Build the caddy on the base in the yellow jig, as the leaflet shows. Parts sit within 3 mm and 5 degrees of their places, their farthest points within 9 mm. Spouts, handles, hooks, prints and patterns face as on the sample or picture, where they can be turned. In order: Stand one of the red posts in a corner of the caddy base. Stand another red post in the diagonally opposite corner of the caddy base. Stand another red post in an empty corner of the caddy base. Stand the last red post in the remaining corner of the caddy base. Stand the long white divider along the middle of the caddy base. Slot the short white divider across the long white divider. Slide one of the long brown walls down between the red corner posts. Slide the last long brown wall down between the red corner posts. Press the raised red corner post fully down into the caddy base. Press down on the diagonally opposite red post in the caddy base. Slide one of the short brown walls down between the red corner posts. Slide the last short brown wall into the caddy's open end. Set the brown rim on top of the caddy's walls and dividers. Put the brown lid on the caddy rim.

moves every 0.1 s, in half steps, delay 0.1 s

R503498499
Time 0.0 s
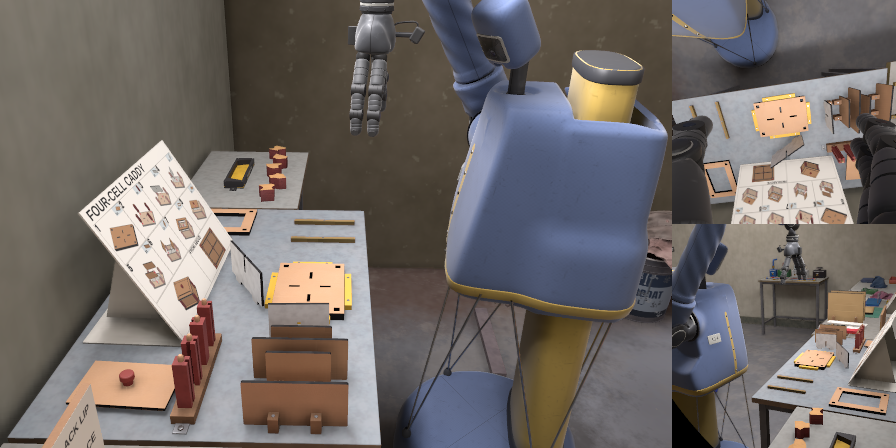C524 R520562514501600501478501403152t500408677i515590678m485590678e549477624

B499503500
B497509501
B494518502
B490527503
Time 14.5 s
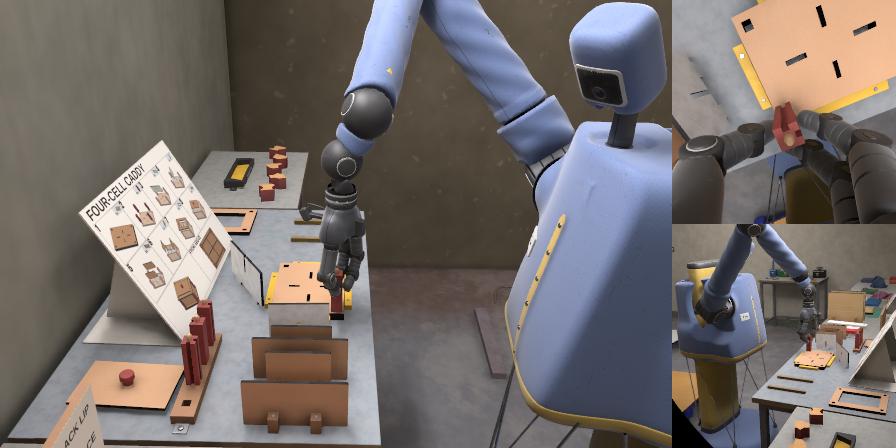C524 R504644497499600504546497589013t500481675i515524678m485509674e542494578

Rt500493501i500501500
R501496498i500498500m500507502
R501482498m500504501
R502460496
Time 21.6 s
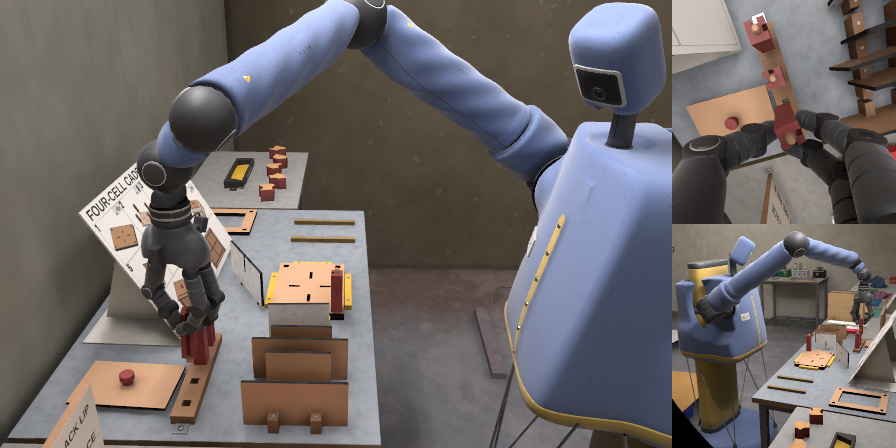C524 R442627441500600500592500461007t500484675i515521679m485507674e513517528

R519416556t500517493i500477491m500495499
R526442578t500517492i500476490m500496498
R531468594m500496498e526468585
R533494599t500516493i500477491e522480594
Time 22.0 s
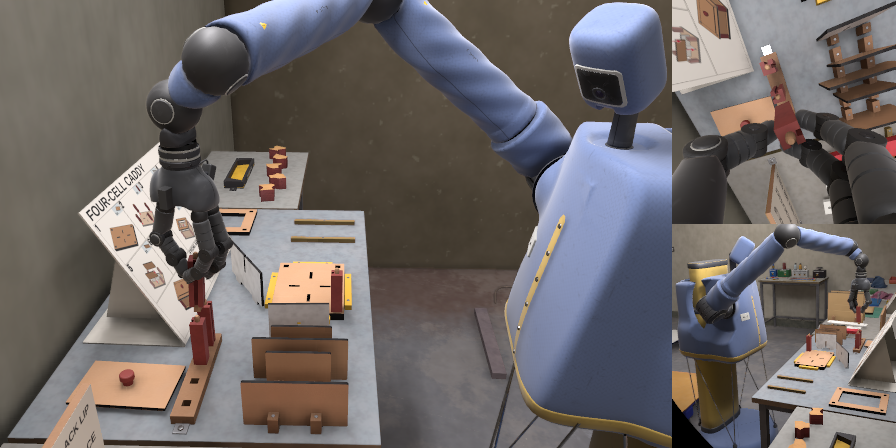C524 R445609453500600500592500461006t500485675i515520679m485506674e520507538

R534510600t500515493m500497499
R534518600t500515494m500498499
R534520598
R534520598t500514494i500478491e520502589
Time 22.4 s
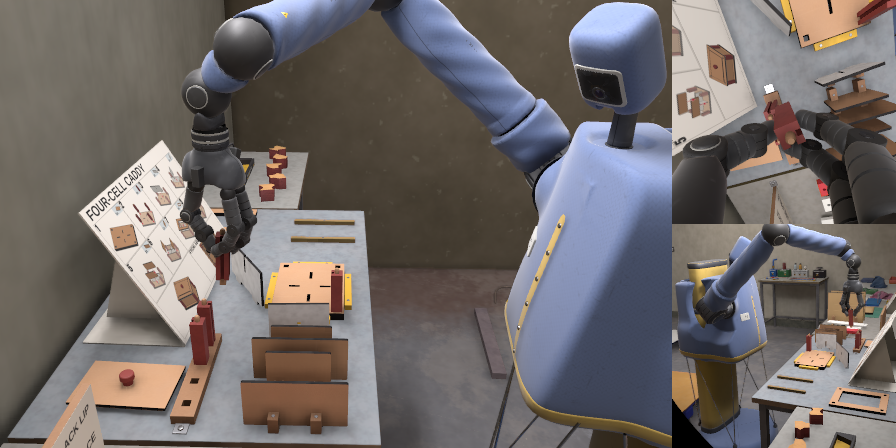C524 R452611475499600500592500462006t500485675i515520679m485506674e525504560

R534520598e526502587
R534518596e526506587
R532520597e527510588
R531520599e531512585
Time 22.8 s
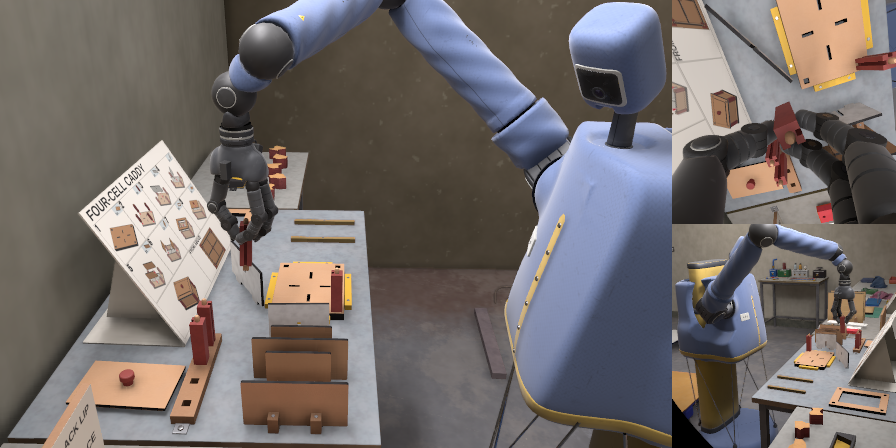C524 R459615496499600500592500462006t500484676i515520679m485507674e531505580

R533520599m500498500e535512582
R534520598t500513495e537514582
R534520596e538514580
R532522597e540518576
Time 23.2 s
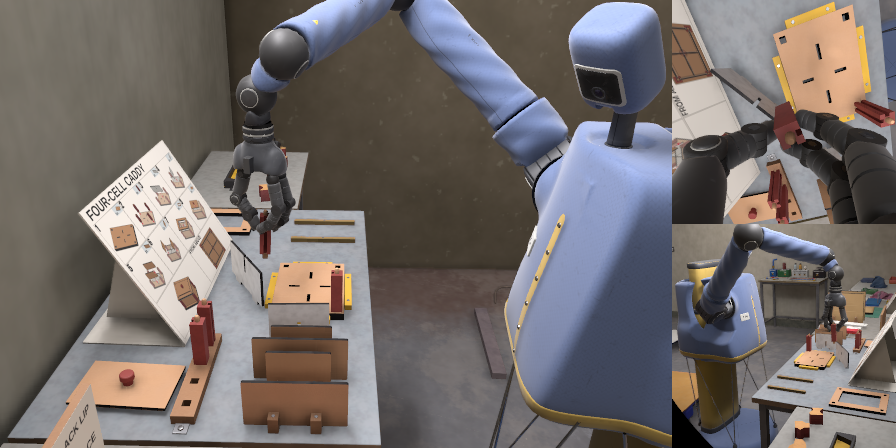C524 R465620518500600499592500462006t500484676i515520679m485507674e539507599

R534522598e542520577
R528528582t500513495i500480493m500499500e533522564
R519532552t500512495i500481493
R509534522m500500499
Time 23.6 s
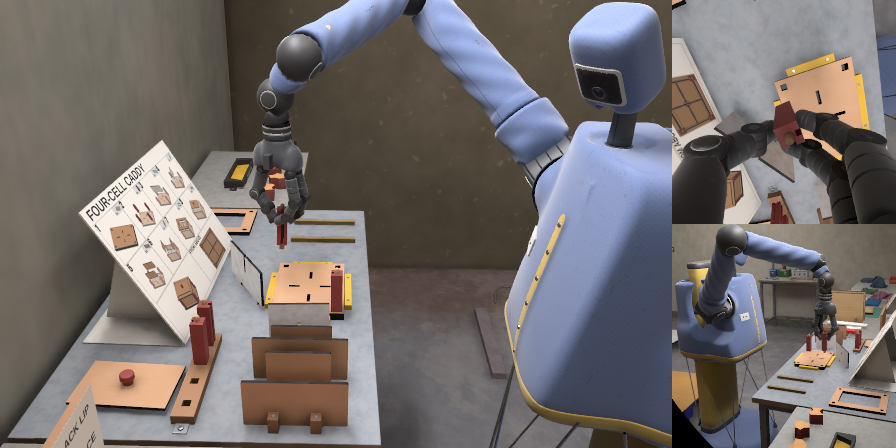C524 R471626538500600499592500462007t500484676i515520679m485506675e548511615

R504532506t500511496i500483494
R503528499
R503524499i500480492
R501516498
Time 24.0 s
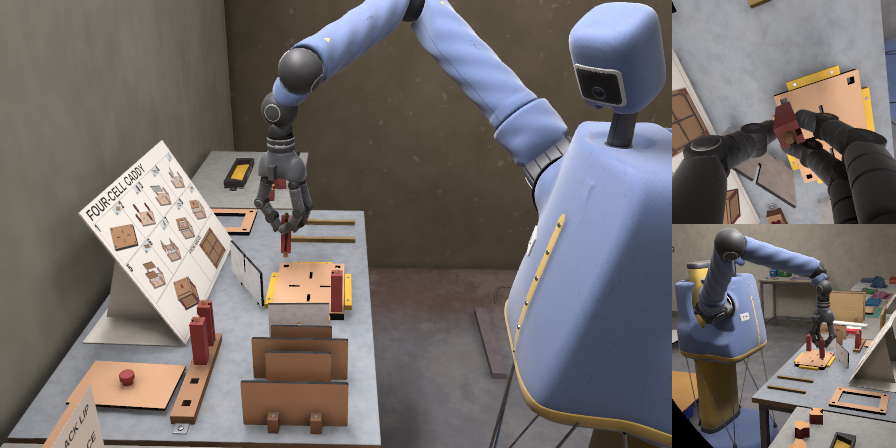C524 R472633542500600500592500462007t500484676i515520679m485507674e547515618

hold
R502500496
hold
hold
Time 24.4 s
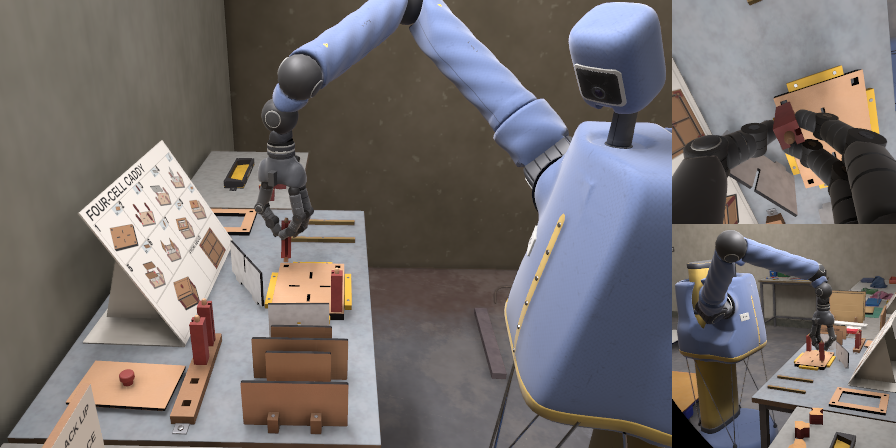C524 R472636542500600500592500462007t500484676i515520679m485507674e546516618

hold
R500500500501504498500
R497504501502510496500
R497508501504512496500
R497508501504512496500
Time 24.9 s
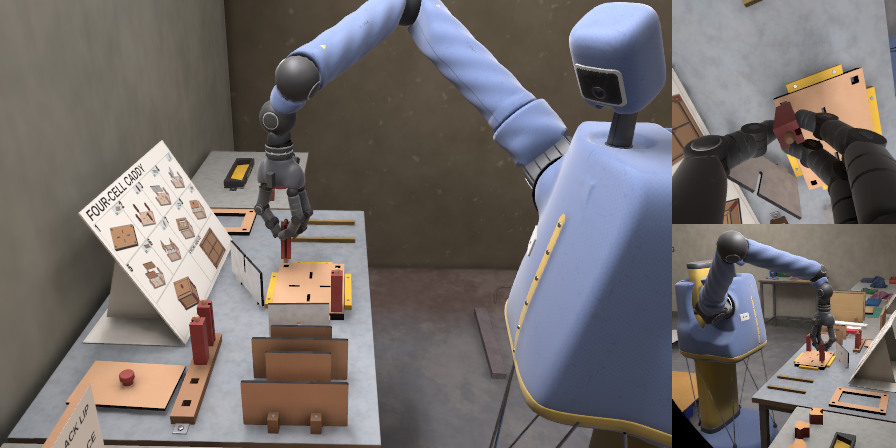C524 R472637542502600501590499457007t500484676i515520679m485507674e544516618

R498508499e490504493
R501508498e494504499
R503510499e494508504
R503514499e491512504
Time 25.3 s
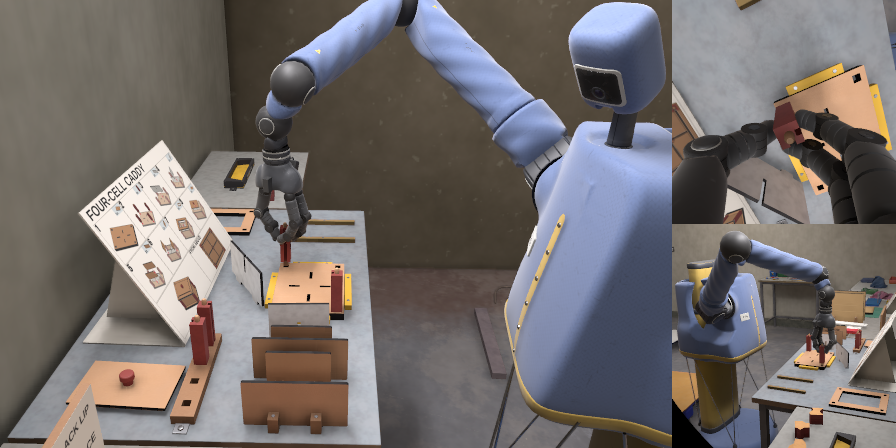C524 R472639543503600502589498454007t500484676i515520679m485507674e542517616

R501518498e491514504
R501520498e489516504
R501526498e488518505
R503528499t500513495m500500501e488518505
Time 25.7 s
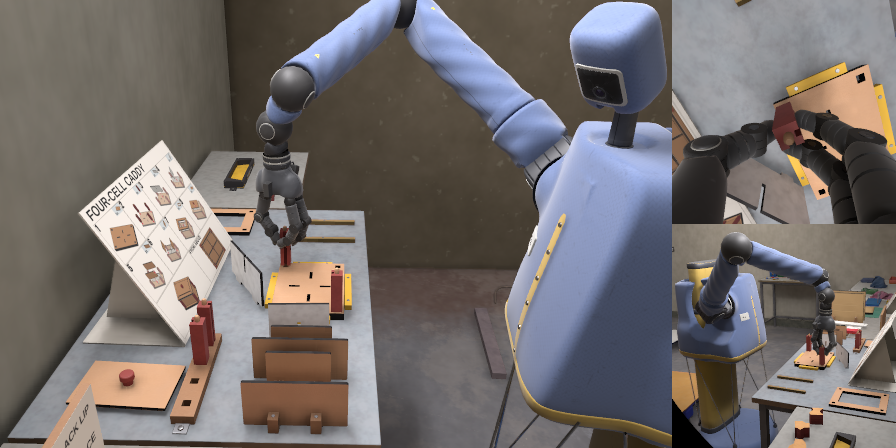C524 R472642542503600502589498454007t500484676i515520678m485507674e541518616

Rm500498500
R503508499
hold
hold
R502508496t500506498i500490497
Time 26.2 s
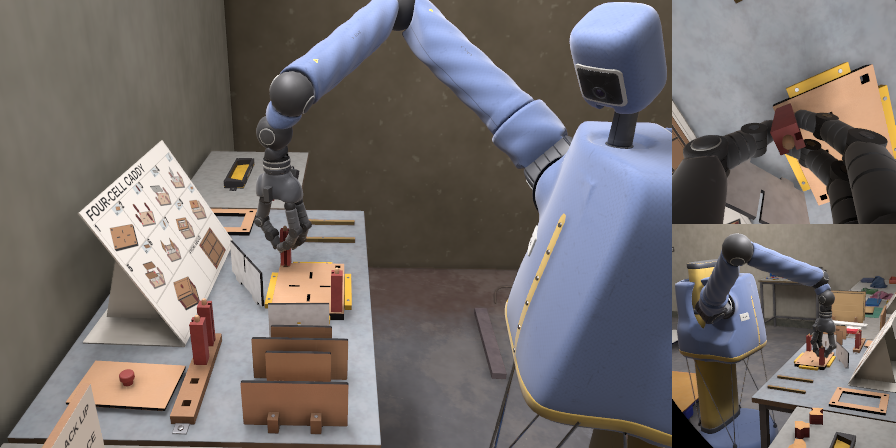C524 R472644543504600502589498454006t500484676i515519678m485505674e540519616

R502506496t500499500i500499500m500501500
R502504496t500498500i500501500m500502500
R502502496t500497500i500502500m500504500
R502494496t500497500i500503500m500505501
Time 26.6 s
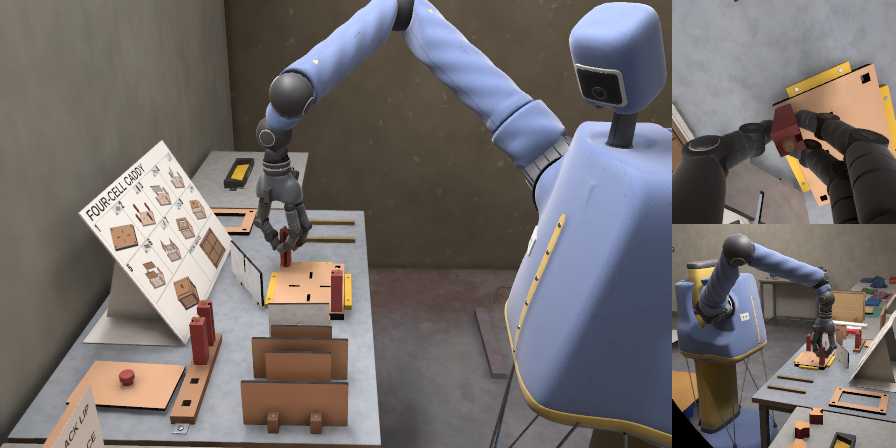C524 R472645542504600502589498454010t500482676i515521678m485506674e540520616

R502488496t500494500i500506500m500511502
R504476497t500494500i500506500m500512503
R503462499i500503500m500511503
R501448498t500498500i500498500m500508502
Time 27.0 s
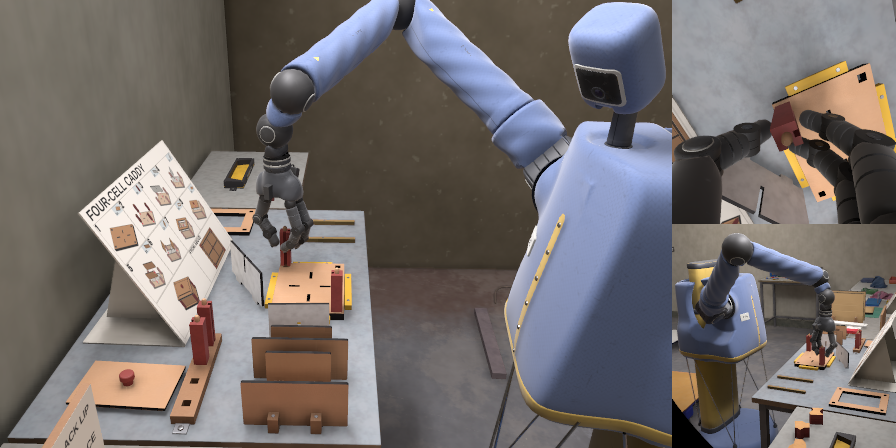C524 R472642542503600502589498454024t500476676i515527678m485517676e540519616

R501440498t500504500i500495500m500499501e521474495
R501444498t500510500i500488500m500497501e521476495
R503456499500500500500i500488500e518484500
R503476504499500502500t500505500i500494500m500496500e513496509
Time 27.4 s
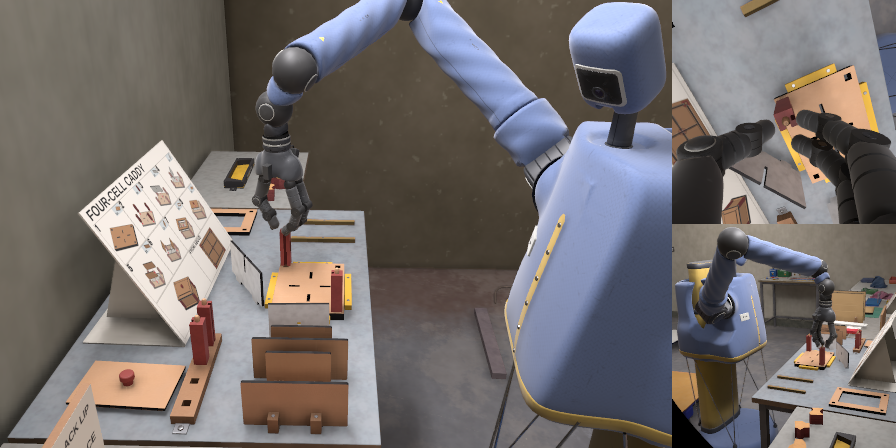C524 R472631542503600502589498454016t500481677i515520678m485519678e545513615

R504486506498500504500t500503500i500495500m500495500e512500515
R505492507498500504500t500504499i500497499m500496499
R504494504498500504500t500501500i500498500m500497500
R504498502t500504499i500496499m500497499
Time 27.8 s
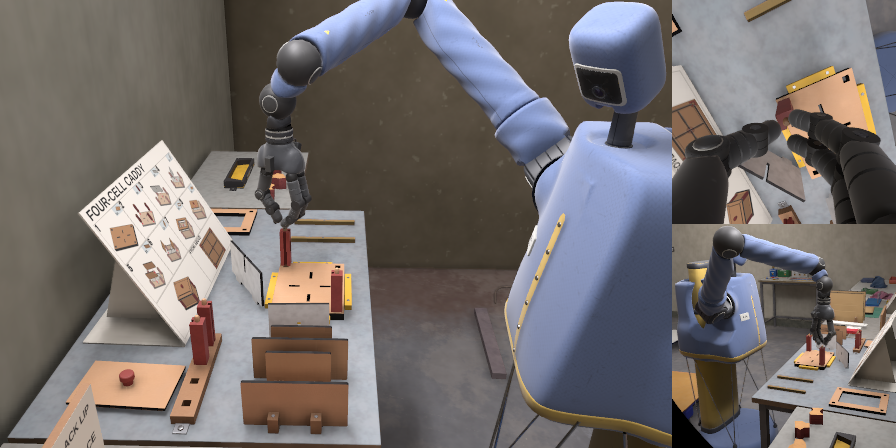C524 R472628544501600501589499454005t500486676i515514678m485514678e549512618

R502500501499500502500t500499500i500500501m500499500
R501504498i500501500
R501506498t500498501i500501500
R502510496
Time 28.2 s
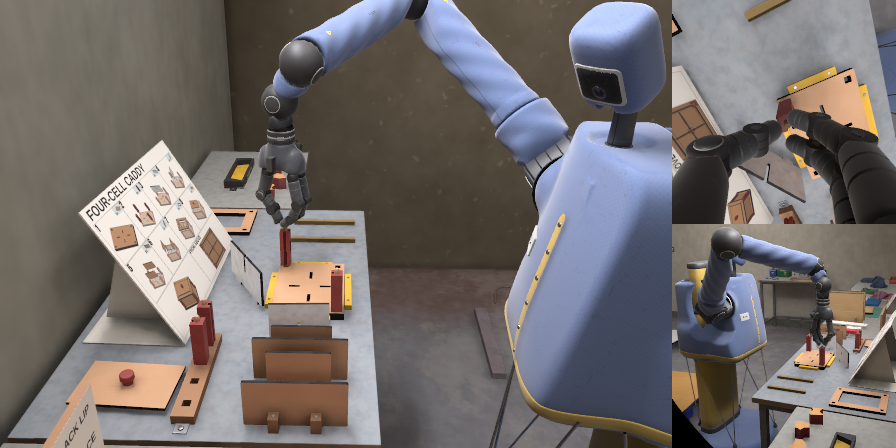C524 R472629544500600500589500454005t500486676i515513678m485513677e549513619

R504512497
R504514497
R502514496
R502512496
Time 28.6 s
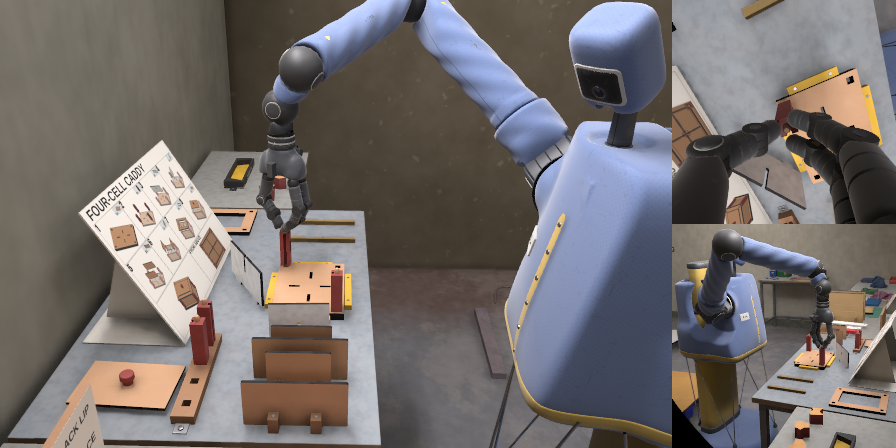C524 R472632544500600500589500454005t500485677i515512677m485513677e548515620

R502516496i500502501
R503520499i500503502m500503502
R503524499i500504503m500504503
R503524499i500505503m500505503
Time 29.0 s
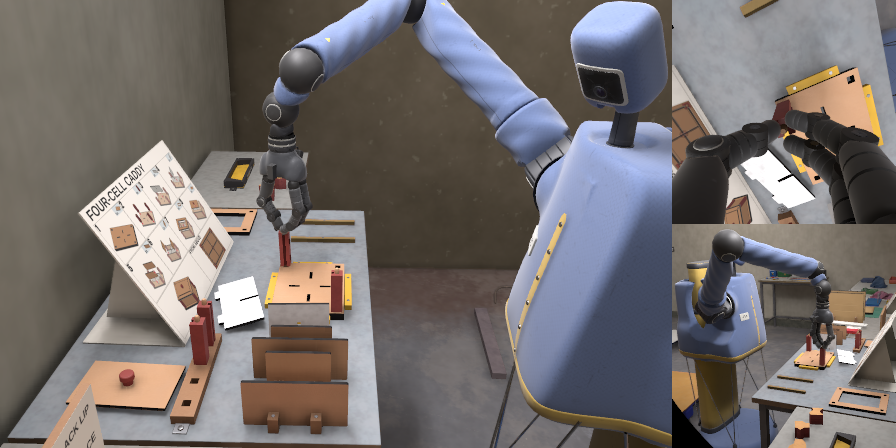C524 R473633544500600500589500454003t500485677i515510676m485510676e547515620

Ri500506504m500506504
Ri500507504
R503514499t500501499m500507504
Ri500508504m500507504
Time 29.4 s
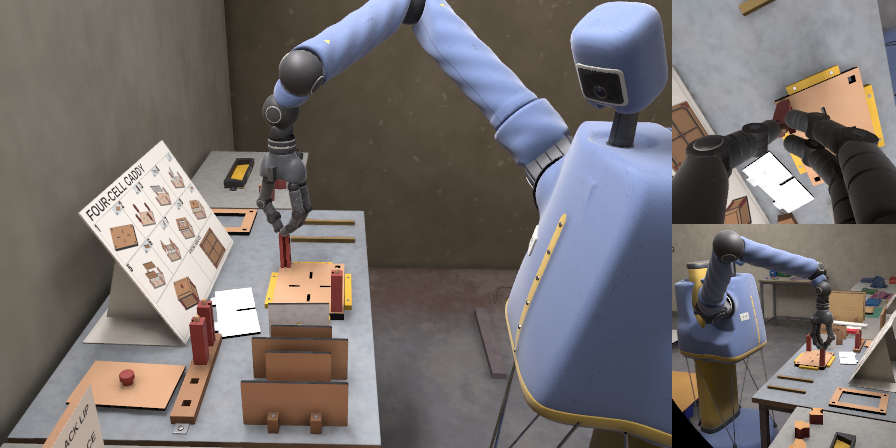C524 R473634544500600499589500454003t500485677i515511676m485511677e547516620

R500508500i500508505m500508504
R497502501i500509505m500508504
R497494501
R498484499m500501500e506490496
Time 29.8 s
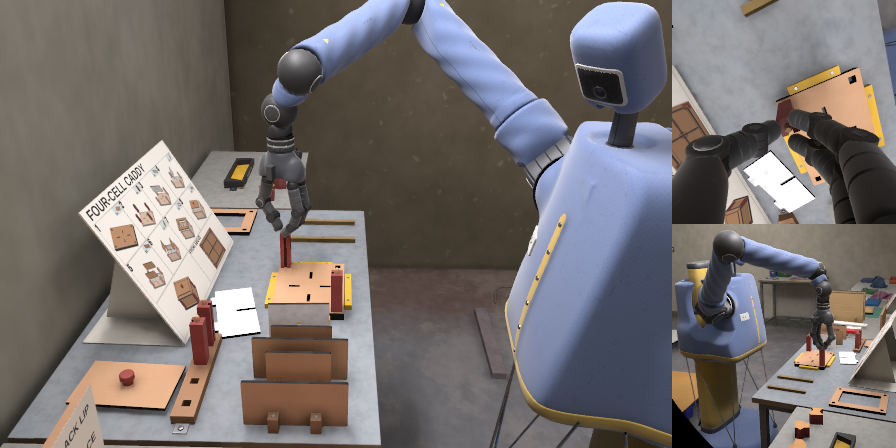C524 R472633544500600500589500454007t500486676i515514679m485517680e547516620

R499458497t500499501m500497498e515478492
R498432490502498501500t500496501i500502499m500499498
R490434462502488501500t500488500i500507497m500508498
R474454431500478500500t500488500i500507497m500511499
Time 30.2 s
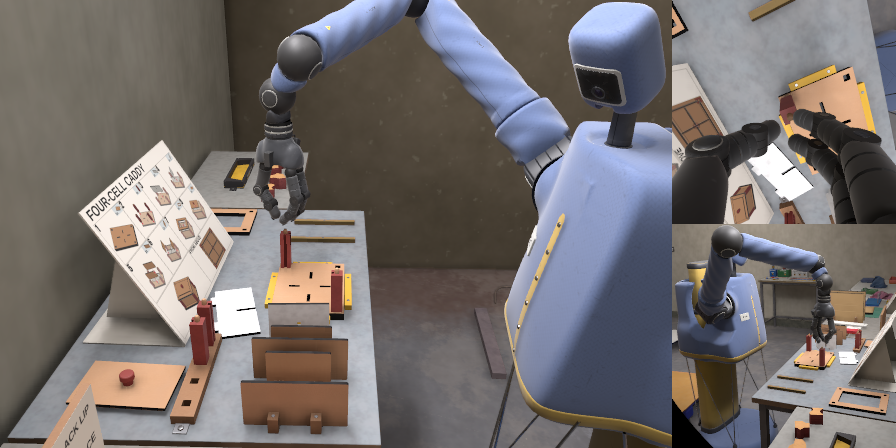C524 R471624543500600500589500455012t500483677i515519681m485516679e550512618

R465480410500472500500e456482428
R464498403500468500500e450488421
R465506401500468500500e448494422
R466506404499468502500t500499500
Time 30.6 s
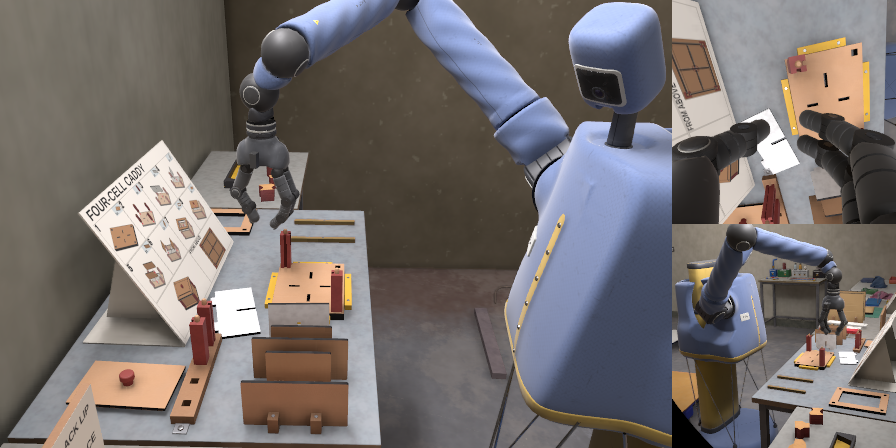C524 R464621524501600500597500475031t500473677i515526678m485526678e542507603

R466508404499468502500
R464508403499468502500
R464508403499468502500e456504415
R464508403499468502500
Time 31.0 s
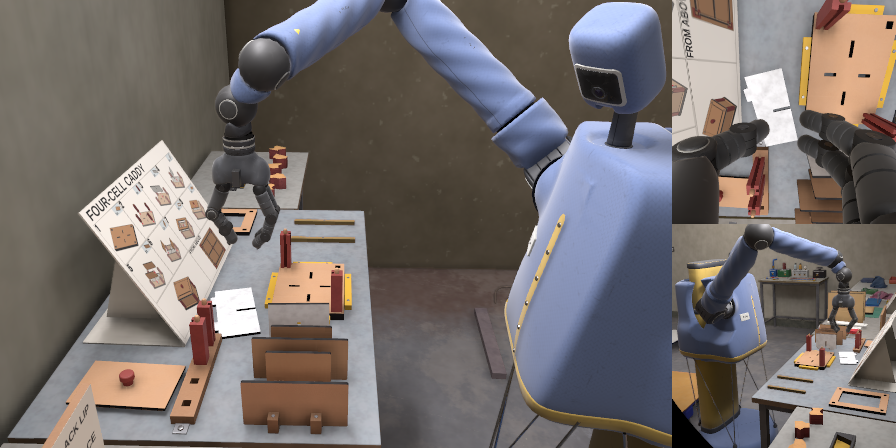C524 R456623504501600500600499499032t500472677i515526678m485527678e531507585

R464508403499468502500
R464508403499468502500
R466508404499468502500
R467508410499470502500e474510410
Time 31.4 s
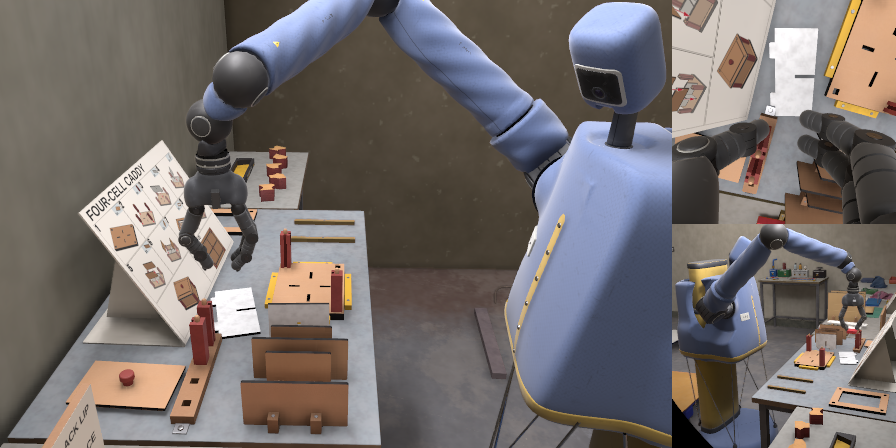C524 R448625484501600500597499523032t500472677i515526678m485527678e523508565

R475504429499478502500
R485500454499484502500
R495500479
hold
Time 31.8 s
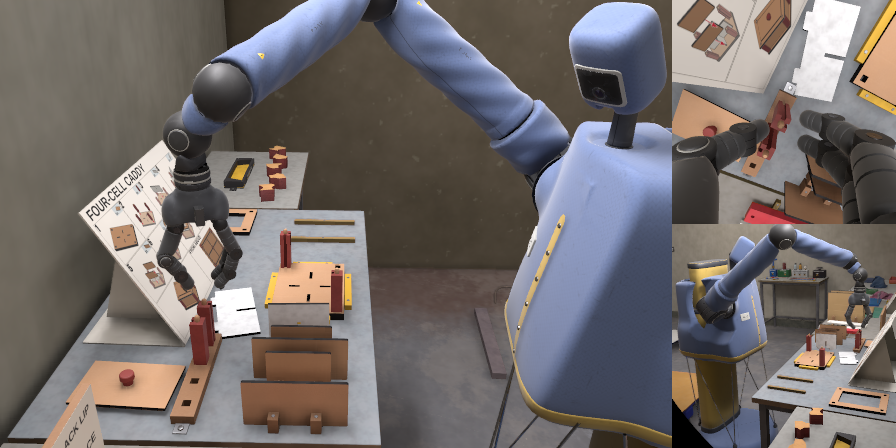C524 R443627470501600500593499538032t500472677i515526678m485527678e519509550

R500498500
hold
R501500498
R501510498
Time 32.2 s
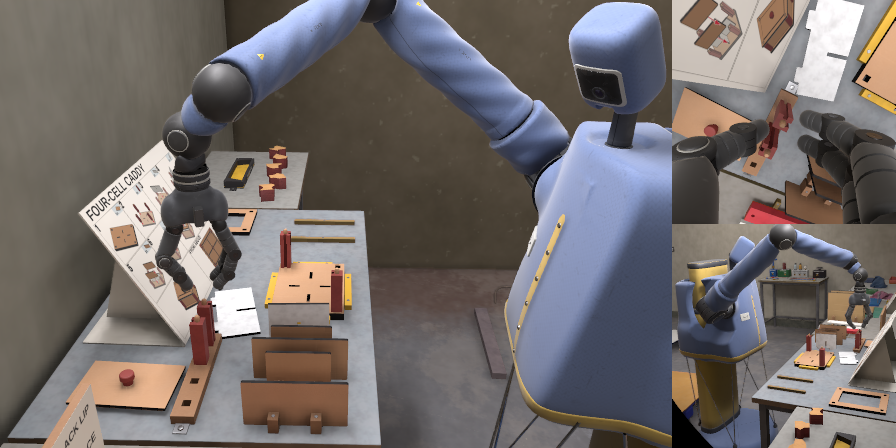C524 R443627470500600500593500537032t500472677i515526678m485527678e519509550

R499520497
R499534497502502501500
R499544497
R501546498
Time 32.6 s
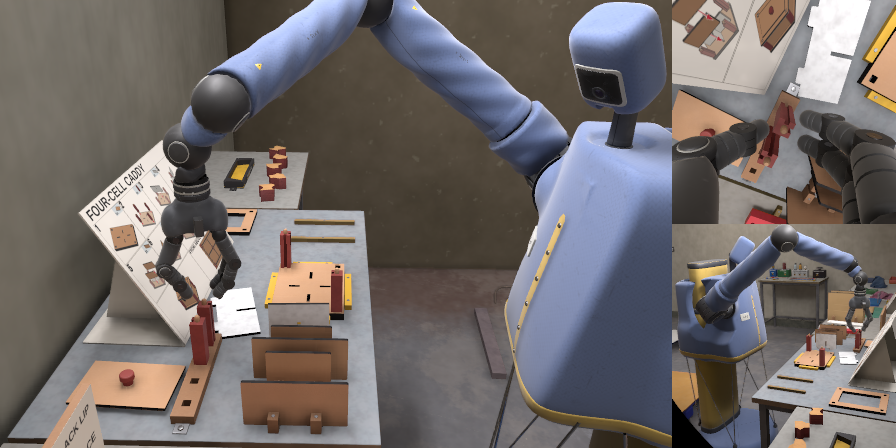C524 R442633470500600500593500537032t500472677i515526678m485527678e517511550

R501542498
R503536499
R503528499t500504500i500495500m500496500
R502514496t500512500i500488500m500488500
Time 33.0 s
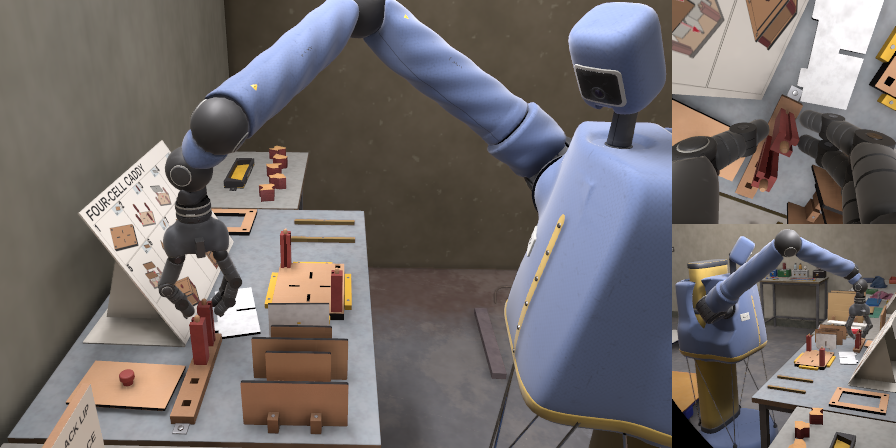C524 R442642470500600500593500537032t500472677i515526678m485527678e513516550

R500504496t500512500i500488500
R497500496t500503499i500497499m500498499
Rt500510496i500493497m500492497
R499498497t500518491i500488494m500485493
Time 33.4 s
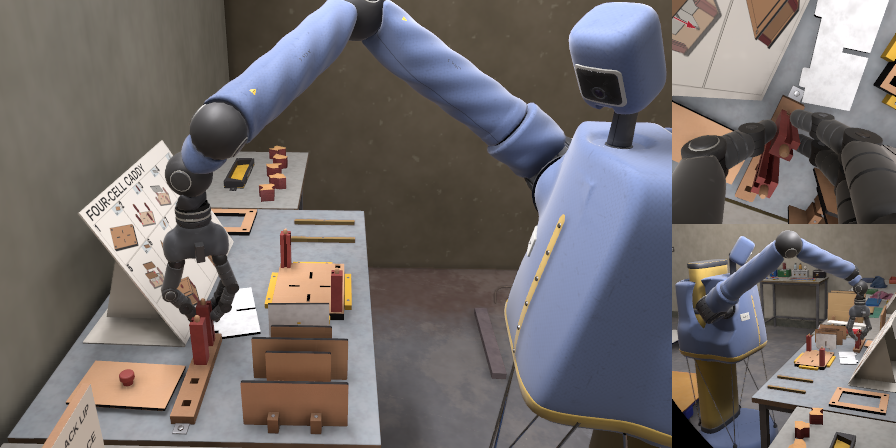C524 R441643470500600500593500537015t500480677i515516678m485520678e512518550

Rt500523489i500484493m500481492
Ri500487494m500479491
Rt500520491i500491497m500475491
R501494498t500519491i500495499m500473490
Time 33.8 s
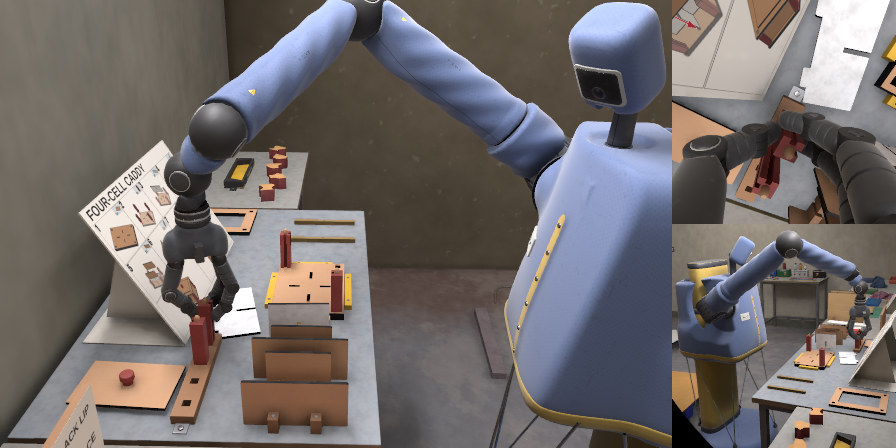C524 R441643470500600500593500537004t500486674i515503672m485522678e512518550

R501480498t500518492i500498500m500475491
R503458499t500512495i500503502m500479493
R507428504t500511496i500504502m500481494e529464501
R516408513t500510496m500481493e540450509
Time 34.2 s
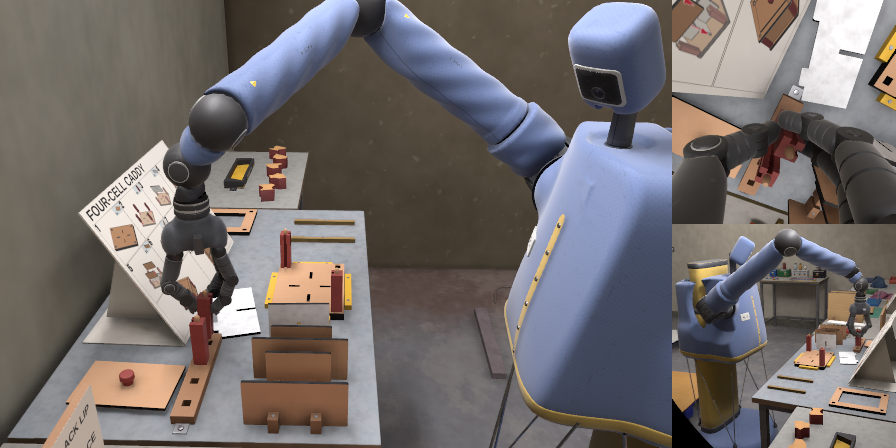C524 R442638470500600500593500537004t500486675i515503673m485522679e514516550

R539418533t500509496m500482493e544452538
R561450556t500508497m500483494e542464568
R572486570i500501500e537480586
R577508575t500510496i500500499m500482494e533490590
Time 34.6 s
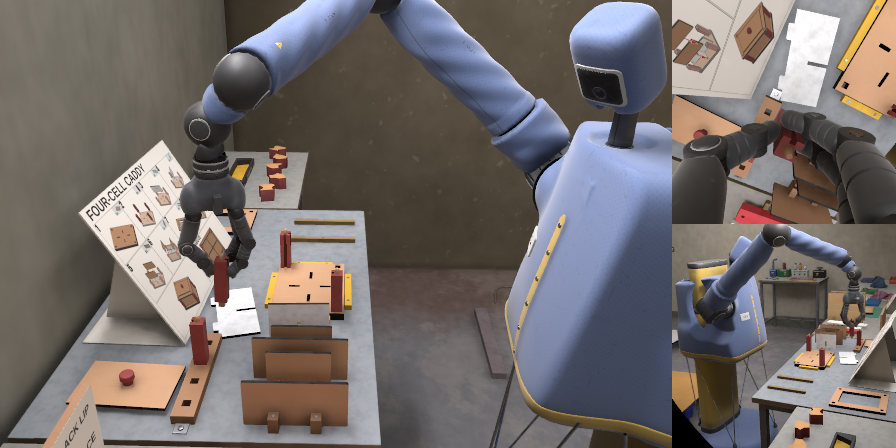C524 R451624479499600500593501537006t500485675i515506674m485521679e523506558

R578518575t500511495i500499499m500482493e530496591
R576520572t500512495i500498499m500481493e530500587
R566520560t500513495i500497500m500480493e527504572
R551520546m500479492e518508554
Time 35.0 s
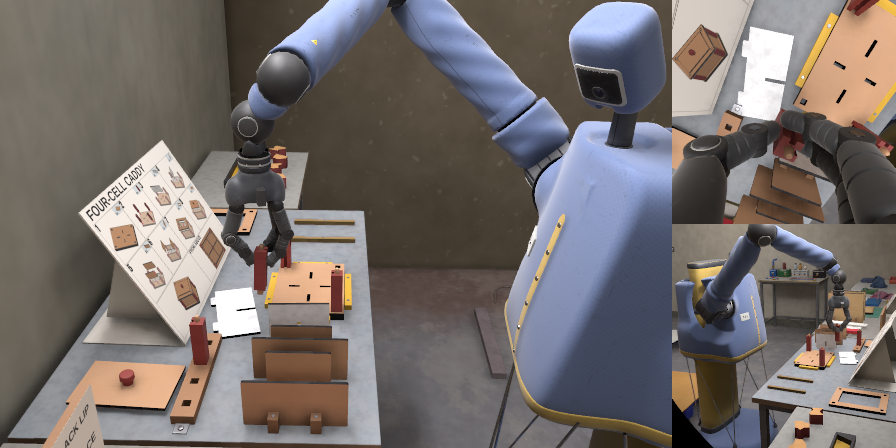C524 R466628496499600500593501537005t500485675i515505673m485521679e531504578

R529524523t500513494e503510530
R512528508e489514512
R504528500501500498500t500511496i500500499m500482494e485516504
R501522498t500510496i500501500m500483494e486516502
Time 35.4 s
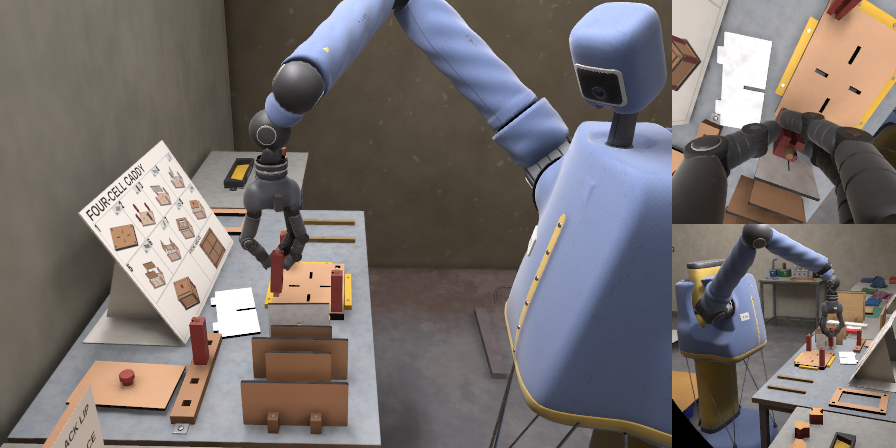C524 R472633501500600500593500537005t500485675i515504674m485521679e533505586

R502512496e490510502
Rt500509496m500481493e495506502
hold
hold
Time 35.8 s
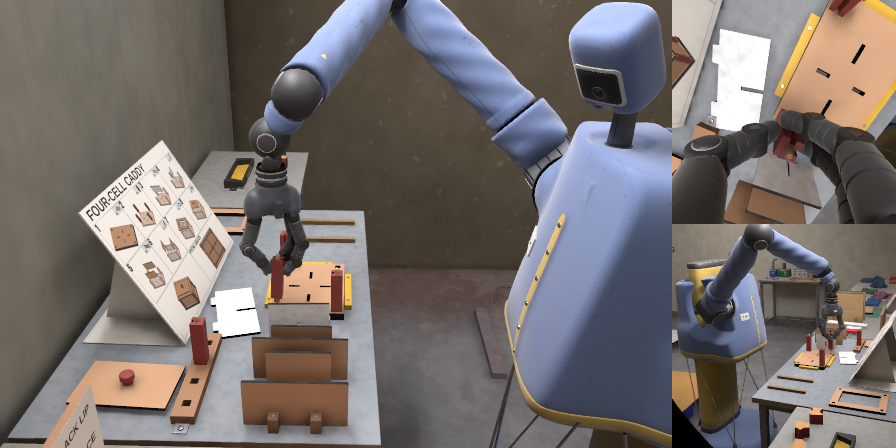C524 R472636501500600500593500537005t500485676i515505674m485521679e531507586

R501498498
hold
hold
R502498496
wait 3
R499502497497500496500
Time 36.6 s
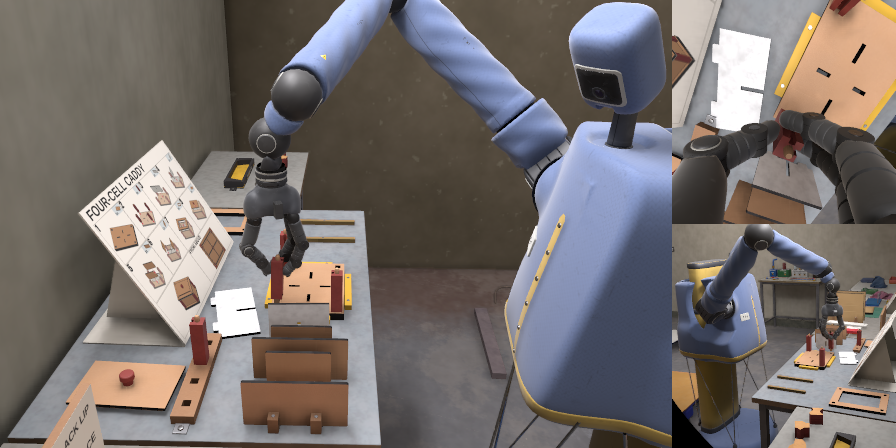C524 R472636501500600500593500537005t500485676i515505674m485521679e531507586

R498506495494498495500
R498508495496496496500
R500508496497498496500
R502510496
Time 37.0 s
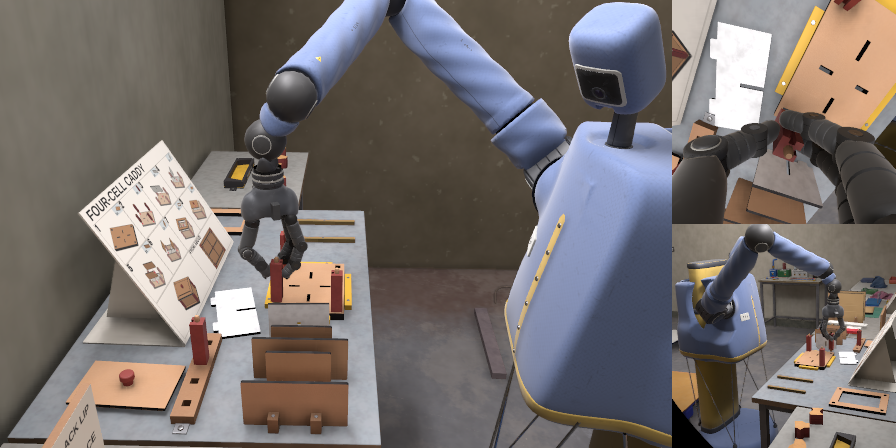C524 R471638500503600497593498538005t500485676i515505674m485521679e530509587

R503510499498500499500
R503512499
R501514498
R502518496t500509497i500499499
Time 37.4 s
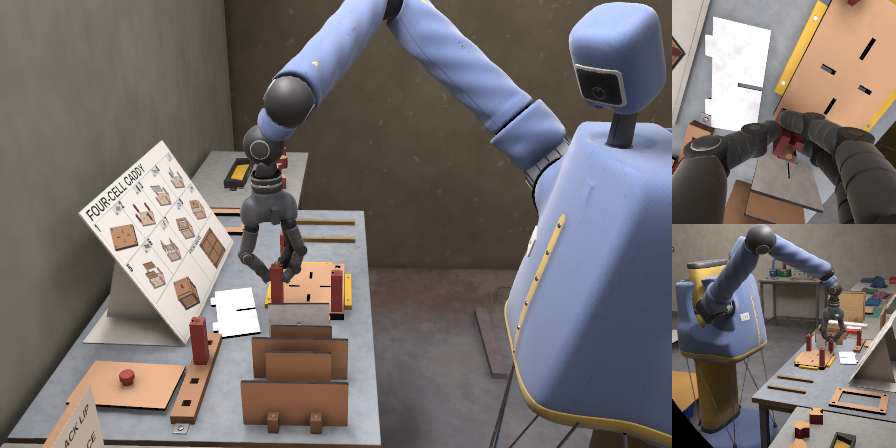C524 R471640500504600496592498538005t500485675i515505674m485521679e528511588

R502526496t500510497i500498499m500481493
R501528498t500512496i500497499m500480493e488512494
R501524498i500498499
Ri500500501m500482494
